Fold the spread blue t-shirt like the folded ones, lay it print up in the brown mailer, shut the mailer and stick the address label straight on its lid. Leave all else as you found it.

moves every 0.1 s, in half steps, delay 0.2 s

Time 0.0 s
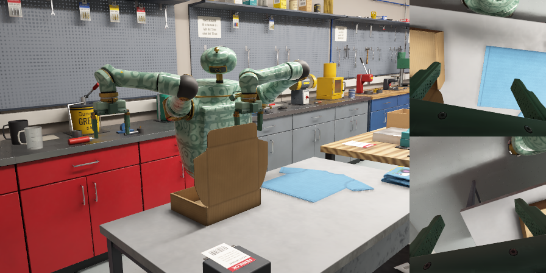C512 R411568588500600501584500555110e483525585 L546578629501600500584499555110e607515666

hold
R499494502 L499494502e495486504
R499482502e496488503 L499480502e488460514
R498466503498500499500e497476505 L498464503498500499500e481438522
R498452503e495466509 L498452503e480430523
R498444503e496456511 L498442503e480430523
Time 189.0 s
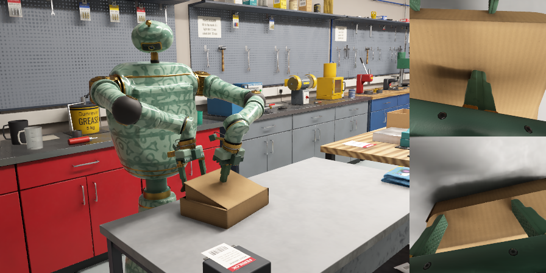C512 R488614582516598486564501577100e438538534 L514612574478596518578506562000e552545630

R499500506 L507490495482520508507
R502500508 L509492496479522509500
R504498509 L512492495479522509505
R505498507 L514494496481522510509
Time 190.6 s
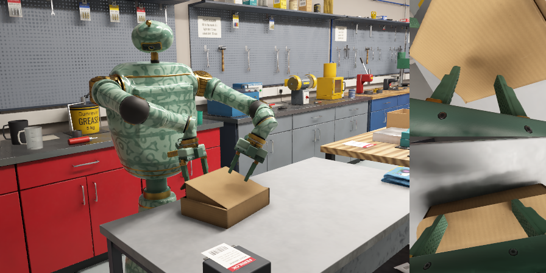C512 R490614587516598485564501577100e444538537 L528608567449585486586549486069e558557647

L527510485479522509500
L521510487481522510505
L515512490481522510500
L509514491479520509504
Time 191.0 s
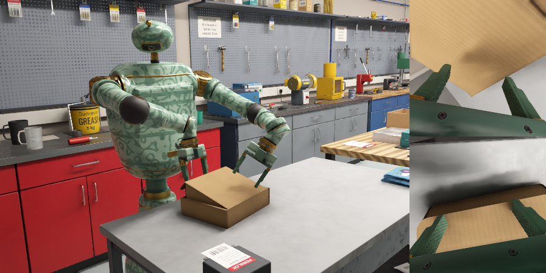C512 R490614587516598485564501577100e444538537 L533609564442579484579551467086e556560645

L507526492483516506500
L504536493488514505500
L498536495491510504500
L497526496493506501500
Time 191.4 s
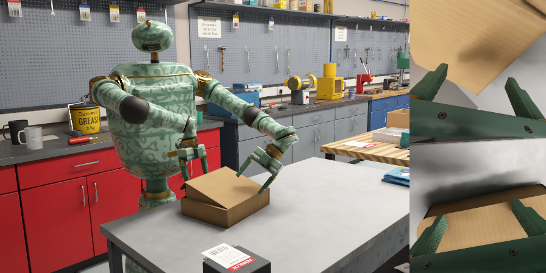C512 R490614587516598485564501577100e444538537 L535614562434573483570551450090e552562641

L500514500
L499504502500500500500
hold
L500498500500500500500
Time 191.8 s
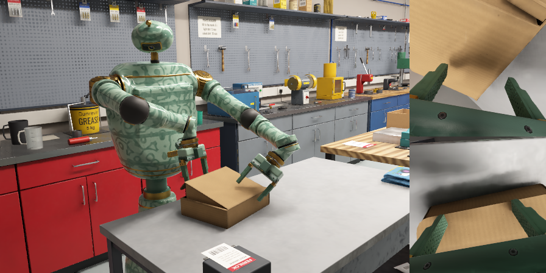C512 R490614587516598485564501577100e444538537 L535619561432571483567550445090e548564637

hold
hold
R496500503 L497500501
R494502503502500501500 L496500503500500500497
R491506504 L498500503502500501500
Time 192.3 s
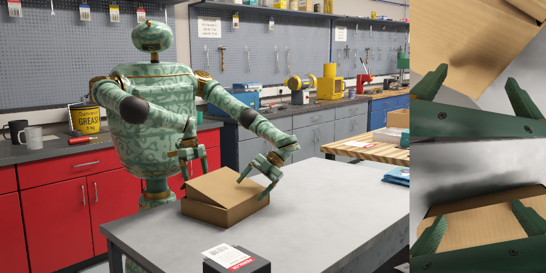C512 R490614587516598485564501577100e444538537 L535619561432571483566550445090e548564637

R490508506502500501500 L498498503
R490510506 L496498503501502503500
R492512507498500499500 L496498503
R493516505497500496500 L496498503
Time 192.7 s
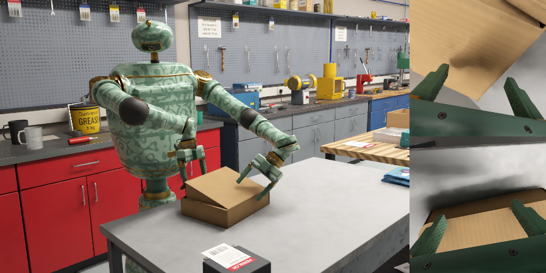C512 R488616588515598487564500577100e443540537 L534619562431571484566552445087e548564637

R495516504496500495500 L496498503502500501500
R499516502496500495500 L496500503
R503516499495500493500 L496498503
R505516496495500493500
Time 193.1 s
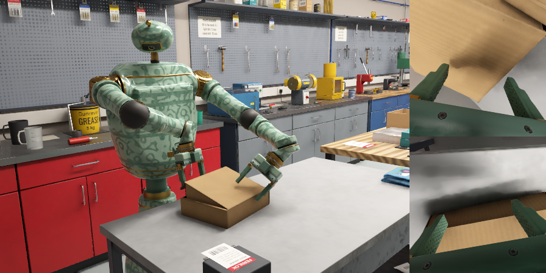C512 R487619589518597484564501577100e443542538 L534619562430570485565552445087e548564637

R506512494495500493500
R508510493493500492500
R509506491491500491500
R511504492491500491500
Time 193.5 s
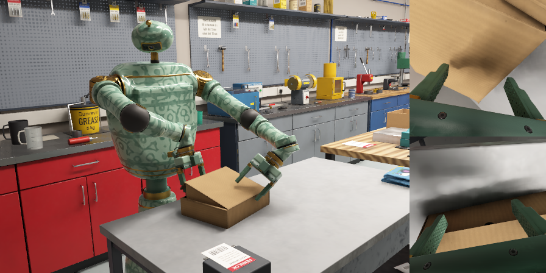C512 R488622587523595481564500576100e443545539 L533619562430570485565553445087e548564638

R511504492492500489500
R512502491491500488500
R510500490491500488500
R509500491491500491500
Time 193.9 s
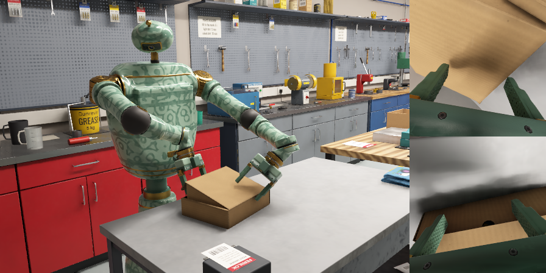C512 R490624586529592475565500576100e444547539 L533619562430570485565553445087e548564638

R508498493491500491500
R507494495491500491500
R504490497493500492500
R503488499497500494500
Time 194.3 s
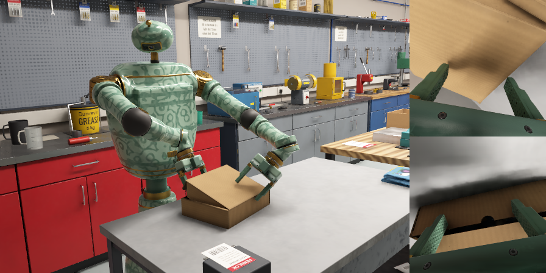C512 R493623584537587468565501576100e444549540 L533619562431570485565552445087e548564638

R501490498497500496500
R501494498
hold
hold
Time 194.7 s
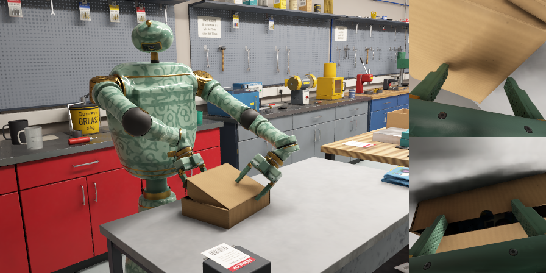C512 R493621583539585466564500576100e444548540 L533619562431570485565552445087e548564638

R500498500
R501494498500498500500
R504492497
R507492495500498500500
R508494493502498501500
R509494491
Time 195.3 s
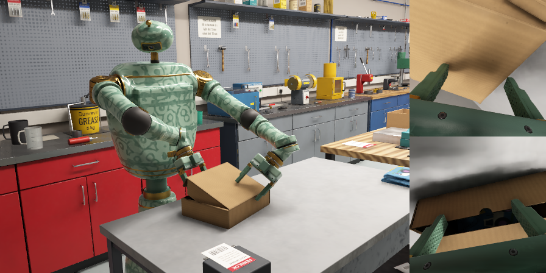C512 R493620583540586467564500577100e444547540 L533619562431570485565552445087e548564638

R511494492501500503500e504484497 L497502501500502500500
R511494492501500503500
R511496492503500504500
R511496492
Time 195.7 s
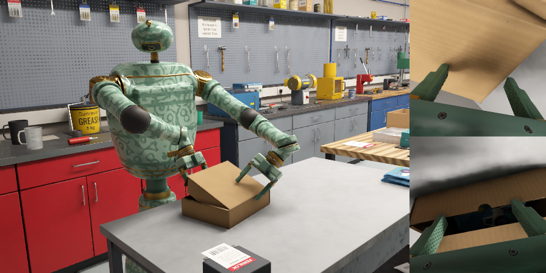C512 R495619581539586468564500577100e444545539 L534618562430570485564553445087e548564637

R508496493501500503500
R507496495
hold
hold
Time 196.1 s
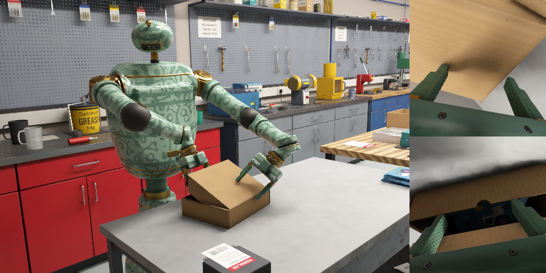C512 R497619580537588469564500577100e444544539 L534618562429569485564554445087e548564636

hold
R501496498501498503500
R500496500504498505500
R500498500507500508500
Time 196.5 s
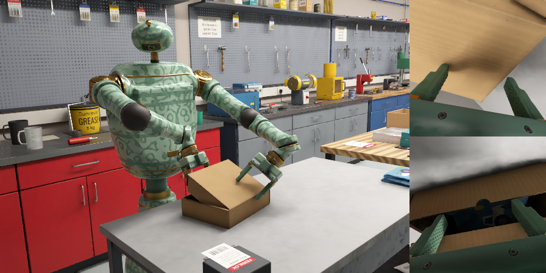C512 R497619580536588470563501577100e444544539 L534618562429569485564554445087e548564636

R500498500508500511500 L499508502499498497500
R499498502509498512500
R499498502511498513500
R499498502510500515500 L499510502
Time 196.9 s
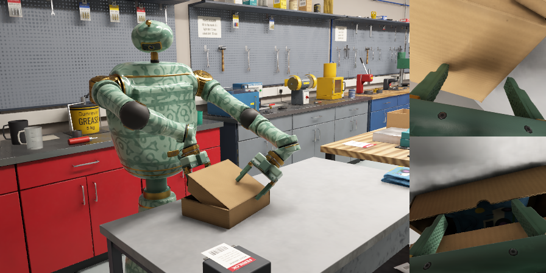C512 R497619580529592476563500578100e443542538 L534618562429569484564554446087e548564637

R500498500510500515500
R500496500510498515500
R501496498510498515500 L499510502498500495500
R501496498510500515500 L498512503
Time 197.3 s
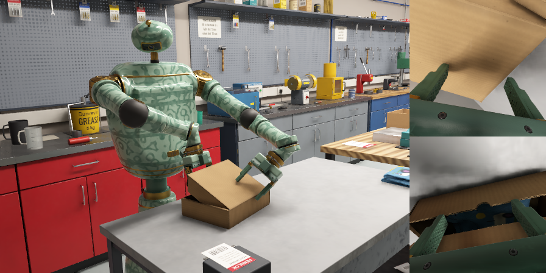C512 R496619581519597484563500578100e443541537 L534618562429569484564554446087e548564637

R502494501509500512500 L496514503498500495500
R503494499507500508500 L496518503
R503494499506500506500 L496518503498500495500
R501496498503500504500 L496518503
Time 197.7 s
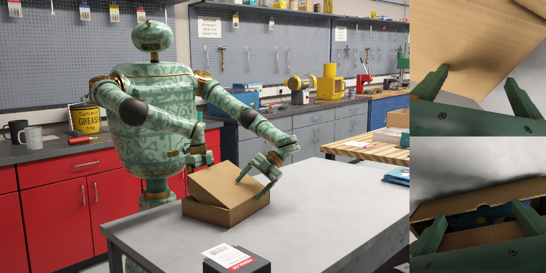C512 R496619581511599491563500578100e443540537 L534618562430569484565553446087e548564637

L498518503498500492500
L498518503
L499518502
R501496498500500500500
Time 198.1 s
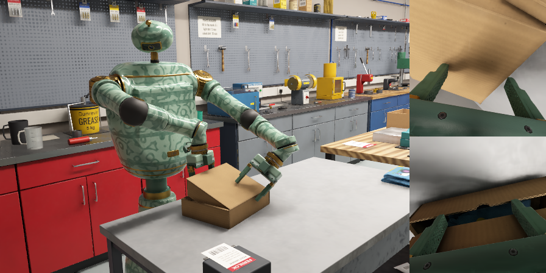C512 R496619581509599492563501578100e443539537 L533619563431570483566551445088e548565639

L497516501498502495500
R500498500 L496510503
hold
hold
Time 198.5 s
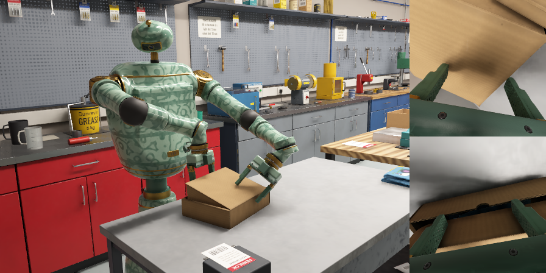C512 R496619581508599492563501578100e443539537 L533621562432571483566550444087e548566639

L496508503500500500503
R500500500 L496510503
L496510503499500497500
R500500500 L496510503
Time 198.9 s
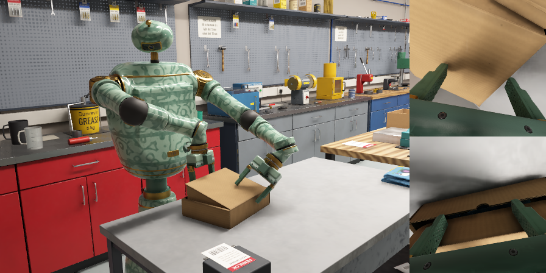C512 R496619581508599492563501578100e443539537 L533621563432571483566550444090e548566639

R500500500 L496512503
R500500500 L496514503
R500498500 L496514503
R500498500 L496514503498500495500
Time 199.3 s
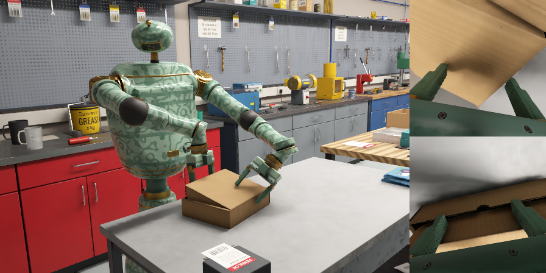C512 R495619581508599492563501578100e443539537 L533622563432571482567550444090e548566639

R500498500 L496514503
R499498502 L496514503
R497496501500500500500 L497514501
R494496503 L497514501
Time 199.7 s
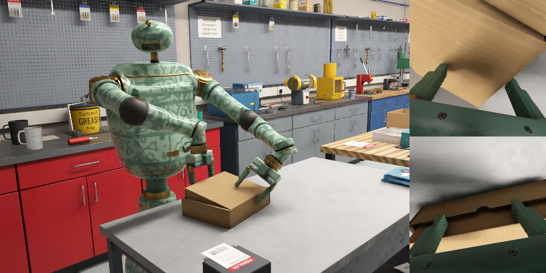C512 R495619582508599492563501578100e443539537 L533623563433572482567549444091e548567640

R493494505502500501500 L496512503
R490494506 L496512503
R487490507501500503500 L496512503499502497500
R483486506501500503500
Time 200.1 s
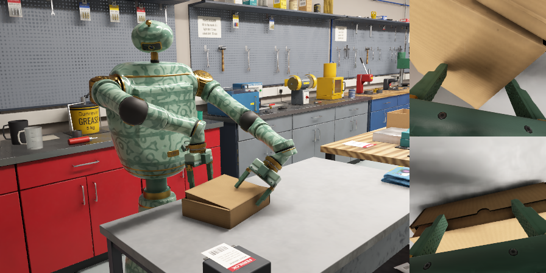C512 R493618583508600494562500578100e443539537 L533624563433572481567548444091e548567639

R482482504 L497510501
R479480500503500504500 L499512502
R479478493
R479480488 L499510502
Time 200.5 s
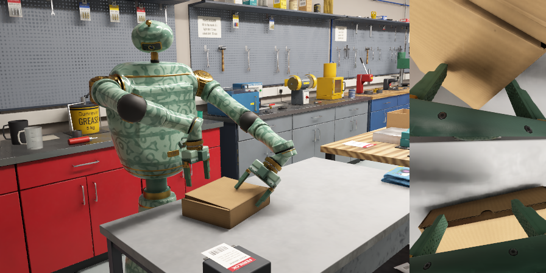C512 R490614584506600494562501578100e442536536 L533625563433572482567548443091e547567639

R479482484502502501500
R478484481503502504500 L499510502
R484490487
hold
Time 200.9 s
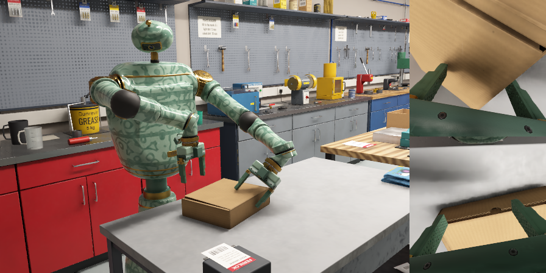C512 R485610581504600496563500578100e436532532 L533625563433572482567548443091e547567639

hold
hold
hold
L499508502
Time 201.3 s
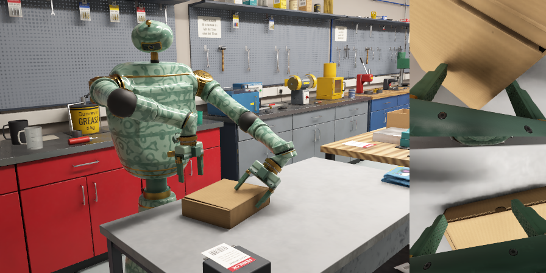C512 R484610580504600496563501578100e436532532 L533626563433572482567548443091e547567639

L499510502
L499512502
L499512502
L499512502
L499510502
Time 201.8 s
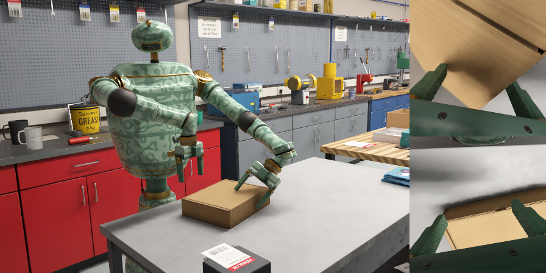C512 R484610580504600496563501578100e436532532 L533626563433572482567548443091e546568638

L499510502
hold
hold
L500504500
L503498499
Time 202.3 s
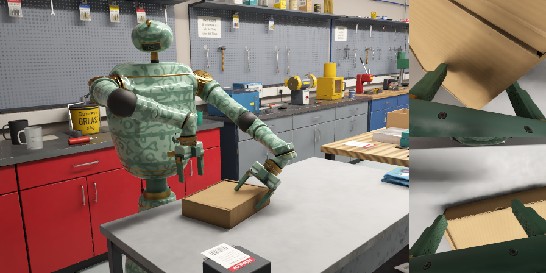C512 R484610580504600496563501578100e436532532 L533626563433572482567548443091e546568638

L503490499
L503484499
L500484500
L497488501
